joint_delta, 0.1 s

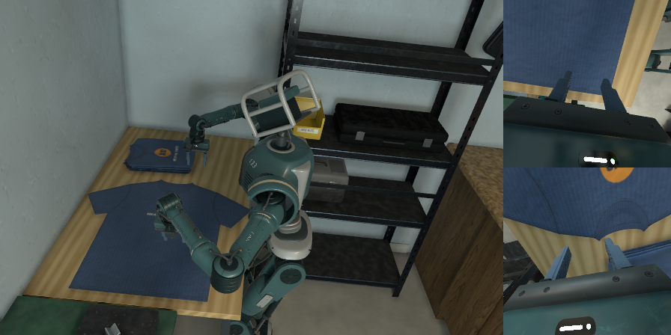R joints 76 73 -77 121 -93 92 -42, 375 -310 969, -1 1 -100, 100 -1 -1, 62. L joints 80 71 -76 123 102 -83 -41, 365 233 1010, -2 -30 -95, -100 3 1, 53. Torso joints 416. Base. Camera 148 1272 2025, -2 -83 -55, -99 -4 9

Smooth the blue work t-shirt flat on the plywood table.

R465526484530470460506492 L467518466522402492511500 B500500500
